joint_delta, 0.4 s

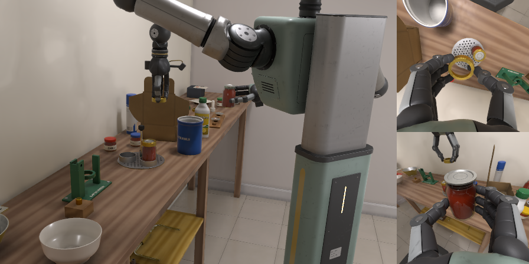R joints 27 58 -52 127 -19 4 144, 454 -5 223, 30 93 -20, 95 -31 0, 47, tips 0 -34 144, 23 31 146, 0 31 146, -23 30 146. L joints 129 51 -125 114 -77 19 118, 480 300 246, 0 0 -100, -86 51 1, 46, tips 0 29 144, 23 -25 145, 0 -34 147, -23 -25 145. Torso joints 689. Base. Camera -941 934 590, 83 -47 -29, -48 -87 4

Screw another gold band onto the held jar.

R500501501501500500501486t500531490i500480494m500482495r500483496 L539368545522540583665485t500471489i500513496m500526493r500514496 B500500500
